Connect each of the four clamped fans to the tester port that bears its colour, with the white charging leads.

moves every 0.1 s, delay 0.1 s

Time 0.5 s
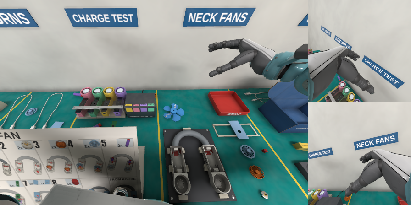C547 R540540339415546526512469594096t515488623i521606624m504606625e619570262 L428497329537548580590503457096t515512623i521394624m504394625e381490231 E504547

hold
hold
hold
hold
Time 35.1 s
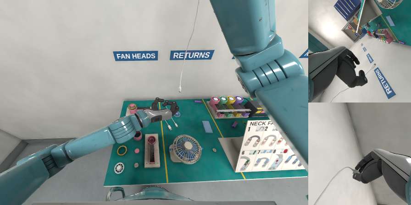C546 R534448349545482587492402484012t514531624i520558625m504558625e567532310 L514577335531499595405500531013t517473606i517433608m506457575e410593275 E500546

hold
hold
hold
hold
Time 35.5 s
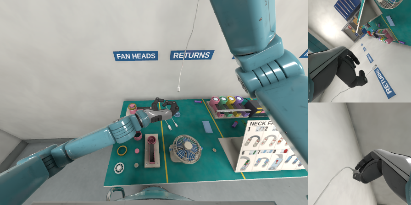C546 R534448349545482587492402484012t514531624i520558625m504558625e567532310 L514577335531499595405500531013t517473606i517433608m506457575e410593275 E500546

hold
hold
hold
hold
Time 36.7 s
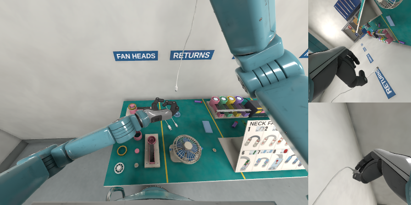C546 R534448349545482587492402484012t514531624i520558625m504558625e567532310 L514577335531499595405500531013t517473606i517433608m506457575e410593275 E500546

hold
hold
Rt502521493
hold
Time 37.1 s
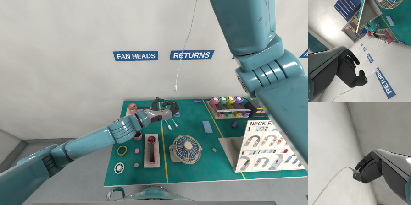C546 R534448349545482587492402484012t514531624i520558625m504558625e567532310 L514577335531499595405500531013t517473606i517433608m506457575e410593275 E500546

hold
hold
hold
hold
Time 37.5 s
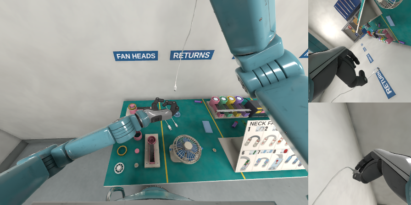C546 R534448349545482587492402484012t514531624i520558625m504558625e567532310 L514577335531499595405500531013t517473606i517433608m506457575e410593275 E500546

hold
hold
hold
hold
hold
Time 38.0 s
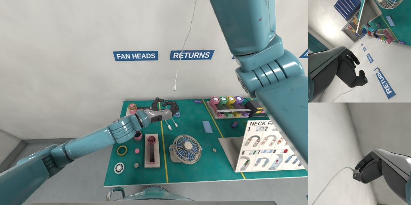C546 R534448349545482587492402484012t514531624i520558625m504558625e567532310 L514577335531499595405500531013t517473606i517433608m506457575e410593275 E500546

R501500501500498500500 L500499500
R502500502501496500500 L500497500
R504500503503492499500
R505500505503489499500
R505500506503487499500
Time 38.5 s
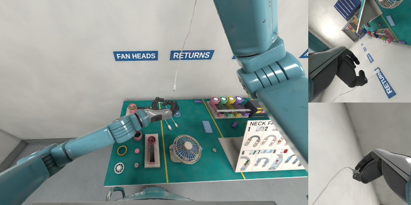C546 R535448350538480590492402481012t514531624i520558625m504558625e571534309 L514576334531499595405500531013t517473606i517433608m506457575e410593276 E500546

R505499506503486499500
R505500506503487499500
R505499505503489499500
R503500504502492500500
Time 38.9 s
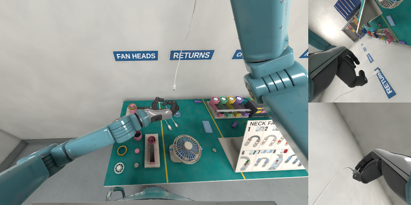C546 R536447353518475595495403475012t514531624i520558625m504558625e577538308 L514576335531499595405500531013t517473606i517433608m506457575e410593276 E500546

R501500503501494500500
hold
hold
hold
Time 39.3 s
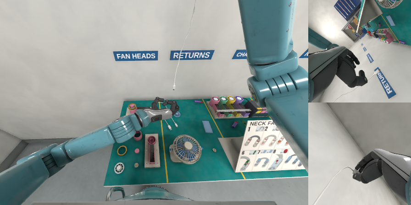C546 R536447354513474596497403474012t514531624i520558625m504558625e578539308 L514576335531499595405500531013t517473606i517433608m506457575e410593276 E500546

hold
hold
hold
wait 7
L501503507500501499500
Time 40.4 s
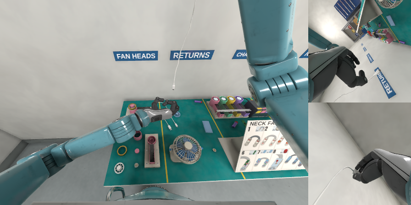C546 R536447354513474596497403474012t514531624i520558625m504558625e578539308 L514576335531499595405500531013t517473606i517433608m506457575e410593276 E500546

L502507515
L503512524500502498500
L505514529499503497500
L506511530
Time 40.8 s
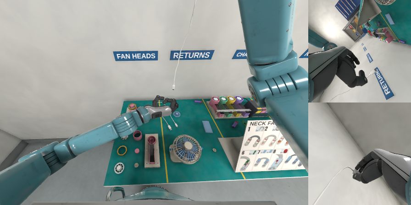C546 R536447354513474596497403474012t514531624i520558625m504558625e578539308 L515580344533498594406503533013t517473606i517433608m506457575e412591278 E500546

L507505527500501499500
L507502521
Rt501521493 L506500515
L503500508
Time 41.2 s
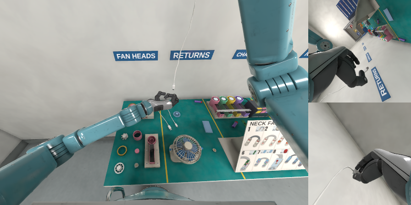C546 R536447354513474596497403474012t514531624i520558625m504558625e578539308 L518582353534498594406504534013t517473606i517433608m506457575e416589283 E500546

hold
hold
hold
L505496504
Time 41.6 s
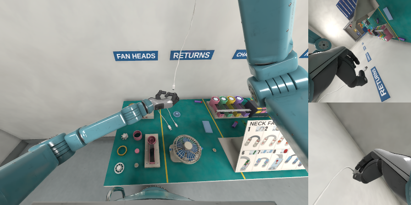C546 R536447354513474596497403474012t514531624i520557625m504558625e578539308 L518582354534498594406504534013t517473606i517433608m506457575e416589284 E500546

L510493509
R501500500 L513491513
L514491514499501499500
L511493513
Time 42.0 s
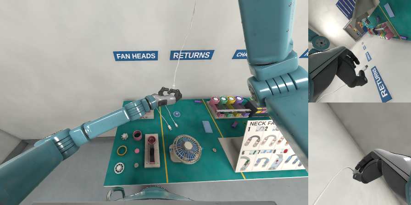C546 R537447354513474596497403474012t514531624i520557625m504558625e578539308 L523578359535498594406504535013t517473606i517433608m506457575e421585289 E500546

L508496512
L505498511
L504499509
hold
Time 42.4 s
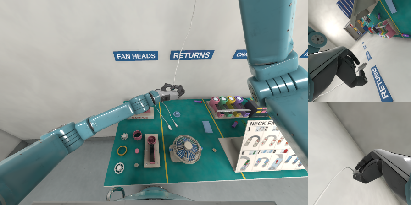C546 R537447354513474596497403474012t514531624i520557625m504558625e578539308 L526577363535498594406505535013t517473606i517433608m506457575e424582292 E500546

hold
L500500500
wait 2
Lt501497500i500503500
Lt501495500i501505500
hold
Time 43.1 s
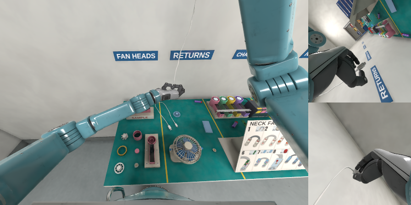C546 R537447354513474596497403474012t514531624i520557625m504558625e578539308 L526577364535498594406505535010t517471606i518435608m506457575e424582292 E500546

Li500505500
Li500505500
Lt500499500i500505500
Lt500498500i501505500
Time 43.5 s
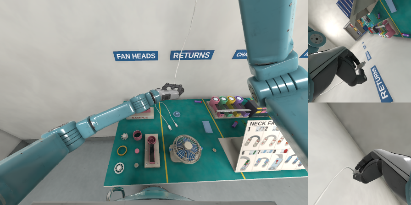C546 R537447354513474596497403474012t514531624i520557625m504558625e578539308 L526577364535498594406505535004t518468606i518440608m506457575e424582292 E500546

Lt500497500i501505500
Lt500499499i500502499m500500499
Lt501493496i501507495m500500497
Lt501487492i502512491
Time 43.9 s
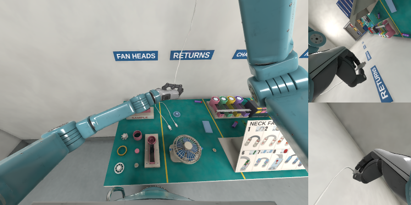C546 R537447354513474596497403474012t514531624i520557625m504558625e578539308 L526577364535498594406505535002t518467606i518443608m506457574e424582292 E500546

Lt502486492i503513492m500500497
Lt502485493i502514492m500500497
Lm500500497
Lt503487494m500500497
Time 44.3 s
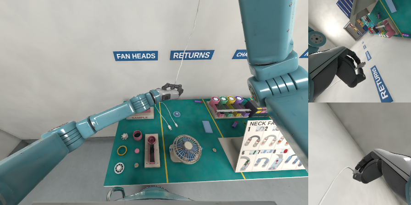C546 R537447354513474596497403474012t514531624i520557625m504558625e578539308 L526577364535498594406505535000t517465605i519444607m506456570e424582292 E500546

Lm500500497
hold
R500500500499500500500 L499500500t502486493m500500497
R499504501497500498500 L496499498498498500500
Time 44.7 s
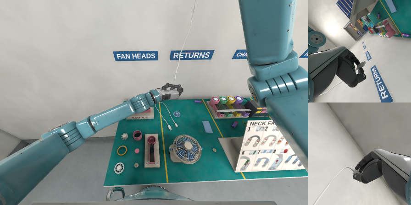C546 R537447354513474596497403474012t514531624i520557625m504558625e578539308 L526577364535498594406505535000t518465605i519444607m506456567e424582292 E500546

R498508502494500497500t503521493e508497498 L492498496494497499500m500500497
R496515504491500495500e511496497 L488497494490495498500
R495520505487500493500e511496497 L484495493488494498500
R494522506485500491500 L481494492486492497500m500499499
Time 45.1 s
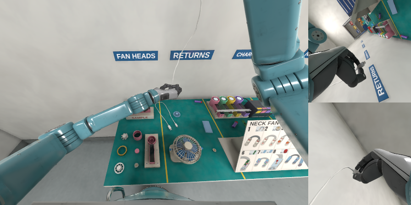C546 R535452355512484598491402485012t514531624i520557625m504558625e582538307 L522577362530507595405510529000t518465605i519444607m506456564e421583291 E500546

R494523507484500491500 L478494491485492497500
R493525507483500491500 L478493491484492497500
R493526507483500491500 L477493491483492497500
R494525506484499490500 L477493491483493497500
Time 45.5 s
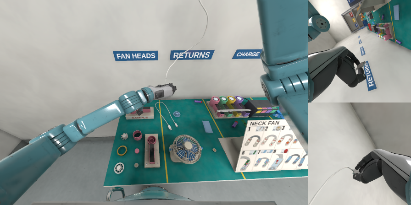C546 R532463358511505599478403508012t514531624i520557625m504558625e585535306 L512574358520528594403519514000t518465605i519444607m506456563e416583289 E500546

R494524505484498490500 L476493491484493497500
R493525505484498490500 L476493491484494496500
R493526505484498490500e504492498 L475494490483494496500
R494526504484498490500e506490497 L474493491483495496500
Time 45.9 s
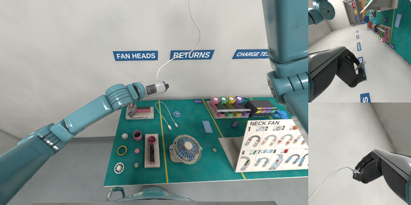C546 R529476360512529595461413531012t514531624i520557625m504558625e587533305 L500572353512552585404527498000t518465605i519444607m506456563e409580288 E500546

R495525502484497490500e504493498 L474492491483496496500
R494526502485496490500 L473493490482496496500
R494526501485495490500 L471493490482497496500
R494526501485495489500 L471493490483498496500
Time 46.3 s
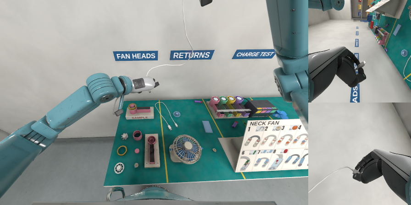C546 R527487361513545588449427545012t514531624i520557625m504558625e588531305 L490570348512569572406531486000t518465605i519444607m506456563e401574287 E500546

R495525500485495489500 L470493491483499495500
R494526499485494490500 L469494491482500495500
R494526499486493490500 L468493490482500495500
R494526498486492490500 L467493489482502495500e480489487
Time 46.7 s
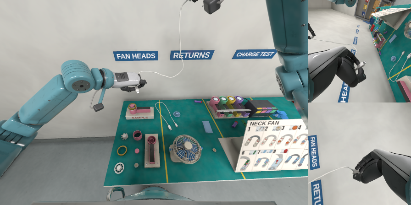C546 R525499360514561578434447553012t514531624i520557625m504558625e587530305 L477568343517584552408533477000t518465605i519444607m506456563e391568282 E500546

R495526497486492491500 L466493489482503495500
R495526496486492491500 L465494489483504495500
R495526496486491491500 L465493489484506495500
R495525495486490492500 L467494489485506495500
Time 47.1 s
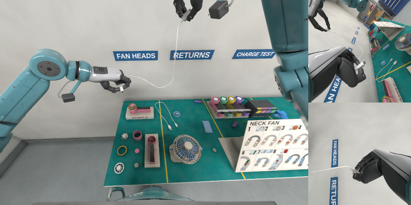C546 R522512358515575565420471552012t514531624i520557625m504558625e586530305 L461565337527593526410534473000t518465605i519444607m506456563e383563276 E500546

R496525495486489492500 L472495490487506496500
R496524494487489493500 L479496492490505497500
R496524494487489493500 L486497495493503498500
R496524493488488494500 L493499498
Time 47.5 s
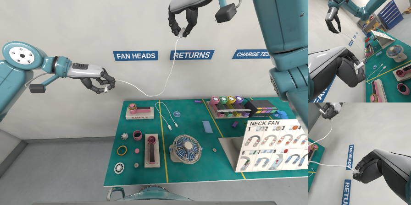C546 R521522355515584552410490543012t514531624i520557625m504558625e585532306 L452563333533594510410535474000t518465605i519444607m506455563e380562273 E500546

R496524493488487495500
R496523492488486495500
R496522492488486496500
R496521492488486497500
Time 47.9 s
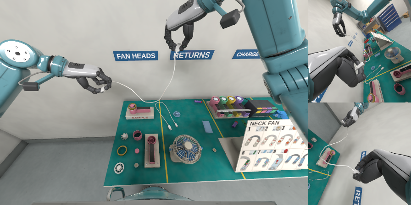C546 R519531352512591541404501527012t514531624i520557625m504558625e583535307 L451563332533594510410534474000t518465605i519444607m506456563e380562272 E500546

R496521491488486498500
R496520491488485499500
R497520491489485500500
R497520491489485501500
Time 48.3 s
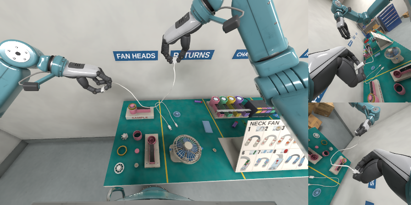C546 R517542347507597525400507502012t514531624i520557625m504558625e581539307 L451563332533594510410534474000t518465605i519444607m506456563e380562272 E500546

R497519490490485502500
R496518490490485503500
R497518491490485504500
R497517492491485506500
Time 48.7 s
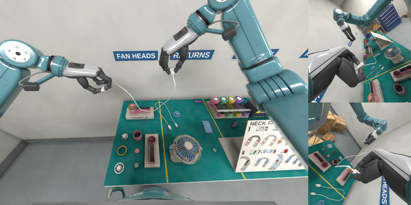C546 R515550342499599511402501479012t514531624i520557625m504558625e579545308 L451563332533594510410534474000t518465605i519444607m506456563e380562273 E500546

R497516491491485507500e497512499
R497515491491485507500e500508498
R498515492492485508500e501507498
R498515492492486509500e498510499
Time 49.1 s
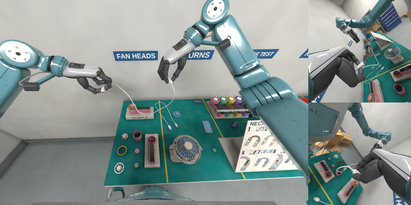C546 R514556339488599498409489460012t514531624i520557625m504558625e578549307 L451563332533594510410534474000t518465605i519444607m506455563e380562272 E500546

R498514492492487510500
R497512492493488509500e495510499
R497511493494489508500e497505500
R498508495496491506500e497503500
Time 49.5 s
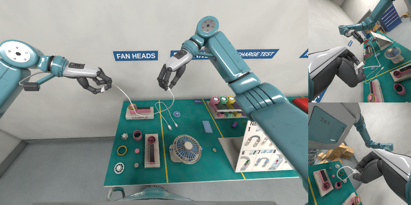C546 R512562334475595483422470445012t514531624i520557625m504558625e576553307 L451563332533594510410534474000t518465605i519444607m506456563e380562272 E500546

R499506497497494504500e497503500
hold
hold
R500500500500500500500
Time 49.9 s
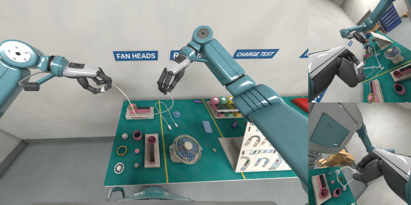C546 R512563333473594479426466442012t514531624i520557625m504558625e576554307 L451563332533594510410534474000t518465605i519444607m506456563e380562273 E500546

hold
hold
B500497500
B500492501
B500486502
